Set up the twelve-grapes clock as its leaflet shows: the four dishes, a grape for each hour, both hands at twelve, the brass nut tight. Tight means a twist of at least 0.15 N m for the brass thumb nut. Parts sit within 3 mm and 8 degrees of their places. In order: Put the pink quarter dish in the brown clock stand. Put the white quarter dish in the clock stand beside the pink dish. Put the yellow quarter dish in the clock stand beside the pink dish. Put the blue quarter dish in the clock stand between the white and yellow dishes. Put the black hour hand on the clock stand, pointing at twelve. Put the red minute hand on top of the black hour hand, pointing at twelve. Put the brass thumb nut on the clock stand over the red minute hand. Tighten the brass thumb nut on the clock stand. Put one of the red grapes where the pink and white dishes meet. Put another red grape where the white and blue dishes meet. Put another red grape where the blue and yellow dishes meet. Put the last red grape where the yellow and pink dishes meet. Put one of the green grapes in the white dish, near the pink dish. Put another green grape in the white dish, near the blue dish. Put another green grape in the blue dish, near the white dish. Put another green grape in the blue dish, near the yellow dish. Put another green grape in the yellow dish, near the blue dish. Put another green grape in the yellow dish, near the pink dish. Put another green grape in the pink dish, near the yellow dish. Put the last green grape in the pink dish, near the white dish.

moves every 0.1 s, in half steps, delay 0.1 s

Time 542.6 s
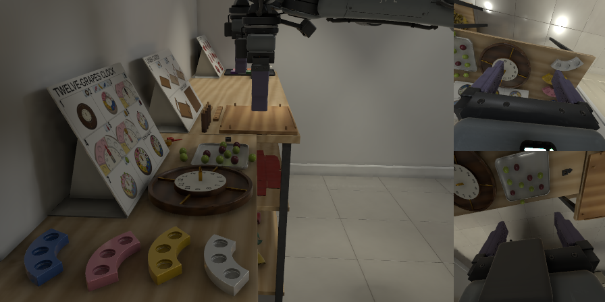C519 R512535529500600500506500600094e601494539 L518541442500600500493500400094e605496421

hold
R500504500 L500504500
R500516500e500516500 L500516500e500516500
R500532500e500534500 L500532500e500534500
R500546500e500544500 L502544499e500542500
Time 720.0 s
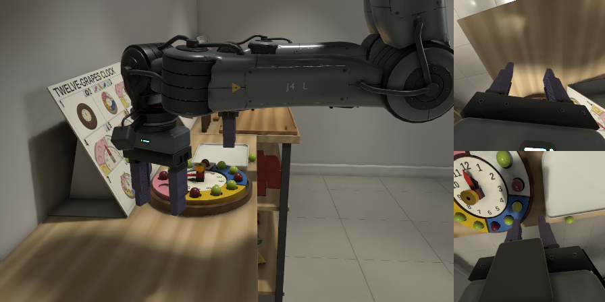C519 R505578494500600500507500600035e595520488 L476572394500600500412500547059e561519380

R564508593
R552530579
R540550558
R522550531
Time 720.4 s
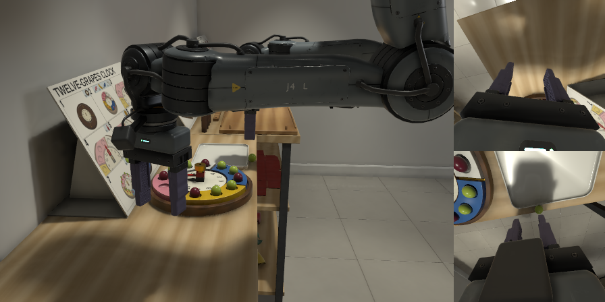C519 R519581514500600500507500600035e602518479 L476572394500600500412500547059e561519379

R506538510
R498520501
hold
hold
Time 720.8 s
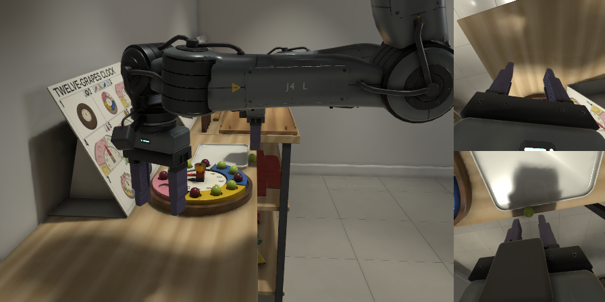C519 R522589518500600500507500600035e601518479 L476572394500600500412500547059e561519379

R500522500
R500544500
R500542500
R500528500
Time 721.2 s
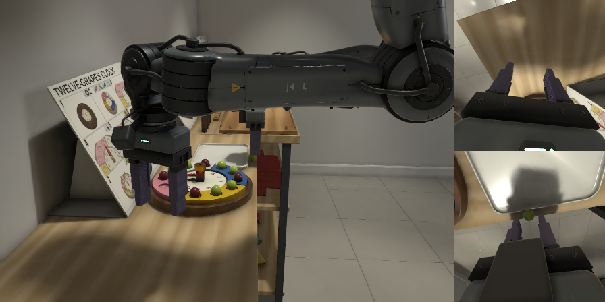C519 R522594518500600500507500600035e601518480 L476572394500600500412500547059e561519379

R500514500
hold
hold
R500500500500500500484
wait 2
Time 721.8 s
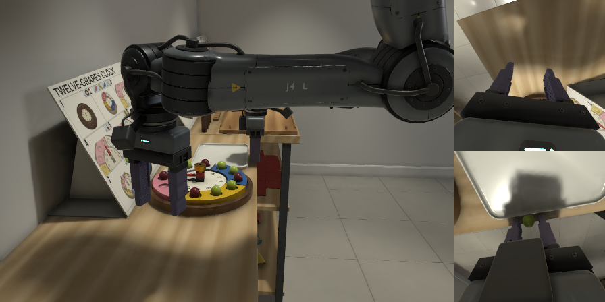C519 R522598518500600500507500600035e600518481 L476572394500600500412500547059e561519379

hold
hold
hold
R500496500
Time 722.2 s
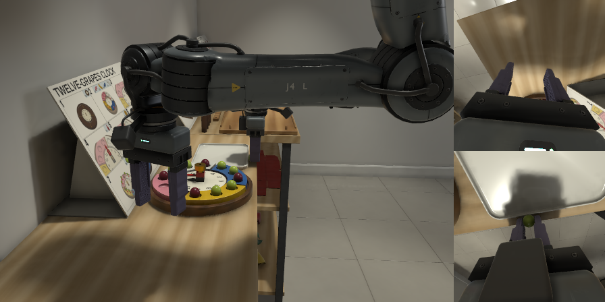C519 R522598518500600500507500600021e600518481 L476572394500600500412500547059e561519379

R500474500
R499448498
R492418491
R483402480
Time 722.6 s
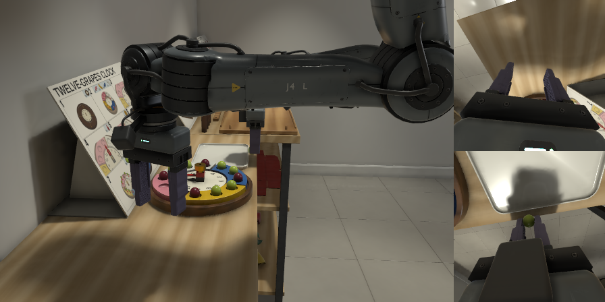C519 R521590518500600500507500600021e601518480 L476572394500600500412500547059e561519379

R457420453
R432454424
R419480409
R418494404
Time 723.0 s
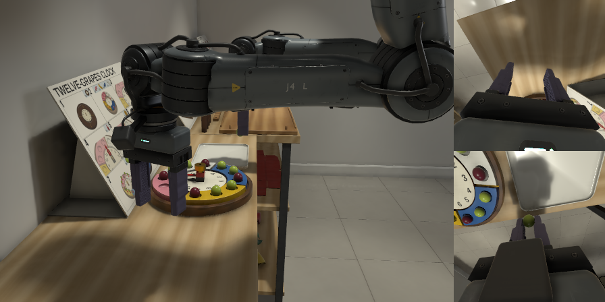C519 R510575506500600500507500600021e600519483 L476572394500600500412500547059e561519379

R417500403
R415502404
R415500404
R415500401
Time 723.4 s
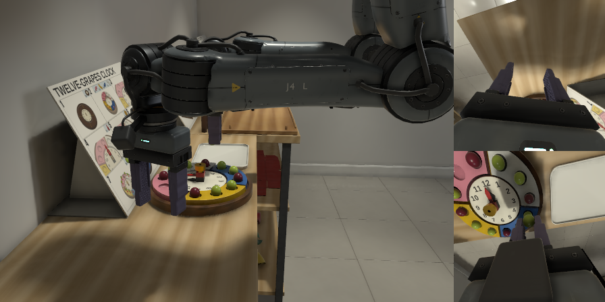C519 R492575485500600501507499600021e585522491 L476572394500600500412500547059e561519379

R415500401
R418506407
R428526419
R444546435
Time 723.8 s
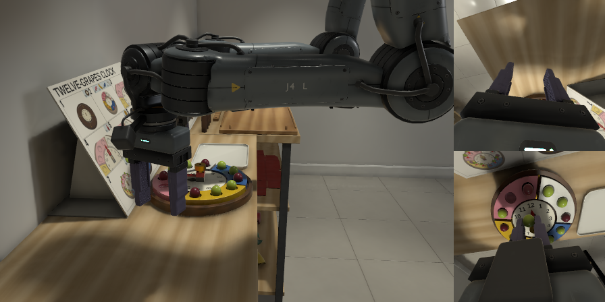C519 R474576464501600500507499600021e564521487 L475572394500600500412500547059e561519379

R470550462
R491542489
R501524502
R501508502
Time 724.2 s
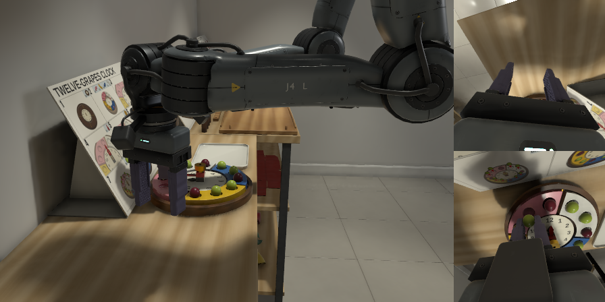C519 R468586457501600500507500600021e554519483 L476572394500600500412500547059e561519379

hold
hold
hold
hold
R500512500
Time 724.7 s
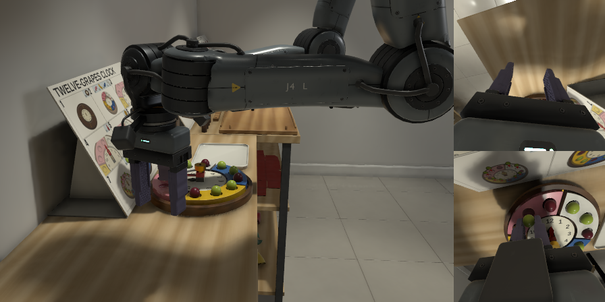C519 R468586457500600500507500600021e554519483 L476572394500600500412500547059e561519379

R502522499
R502524499
R500518500
R498510501
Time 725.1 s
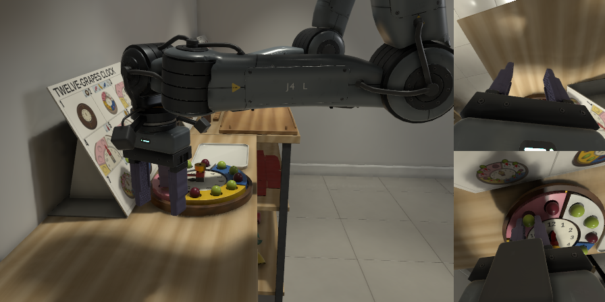C519 R468591457500600500507500600021e554519483 L476572394500600500412500547059e561519379

hold
hold
hold
R500500500500500500521
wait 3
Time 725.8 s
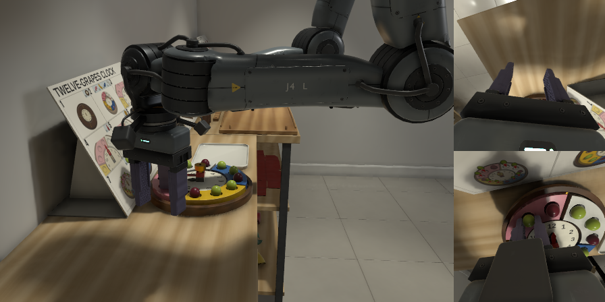C519 R468591457500600500507500600021e553518483 L476572394500600500412500547059e561519379

hold
hold
R500486500
R500458500
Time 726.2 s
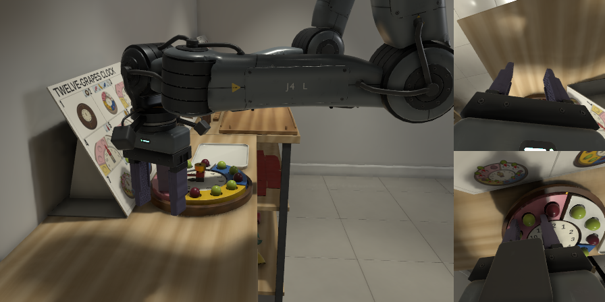C519 R468591457500600500507500600042e553518483 L476572394500600500412500547059e561519379

R504428505
R510406515
R525416539
R543444568
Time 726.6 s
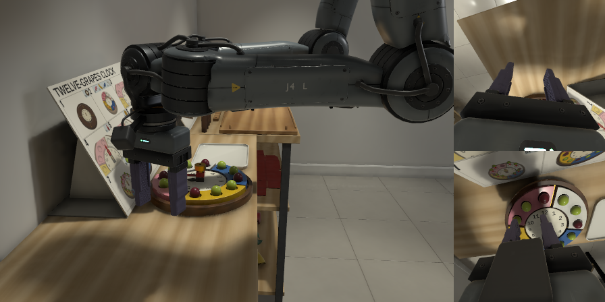C519 R470574460499600500507500600042e556519484 L476572394500600500412500547059e561519379

R557474591
R562492600
R562500600
R562500600
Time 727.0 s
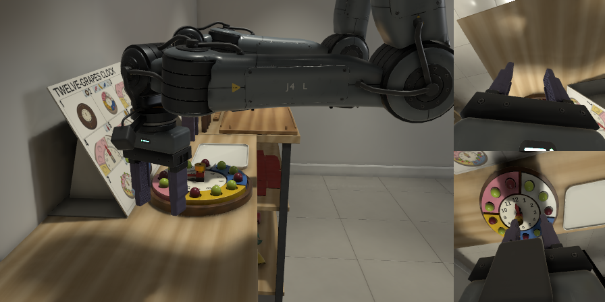C519 R482569479500600500507500600042e570522489 L476572394500600500412500547059e561519380

R562500597
R561502595
R553502583
R539500564
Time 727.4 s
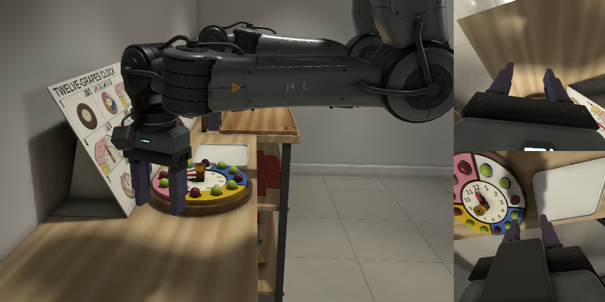C519 R496569500500600500507500600042e584522489 L476572394500600500412500547059e561519380

R523500539
R509500516
hold
hold
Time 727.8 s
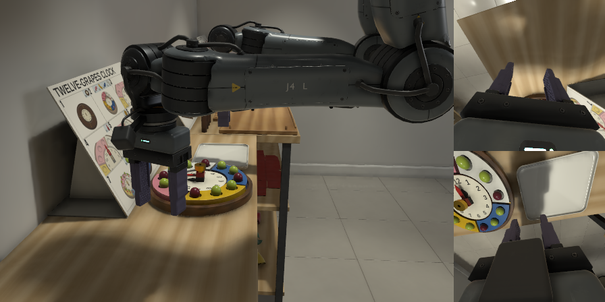C519 R500569507500600500507500600042e588522487 L476572394500600500412500547059e561519379

hold
hold
hold
hold
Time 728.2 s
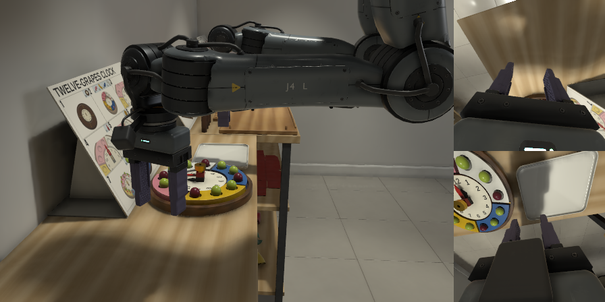C519 R500569507500600500507500600042e588522487 L476572394500600500412500547059e561519379

hold
hold
hold
hold
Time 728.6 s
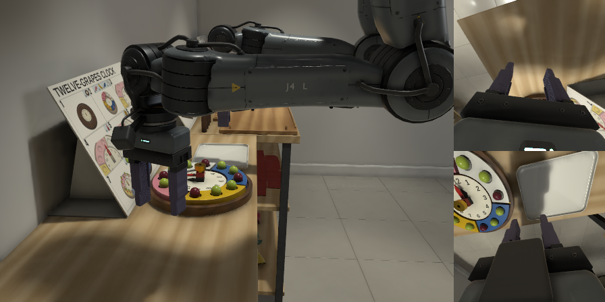C519 R500569507500600500507500600042e588522487 L476572394500600500412500547059e561519379

done
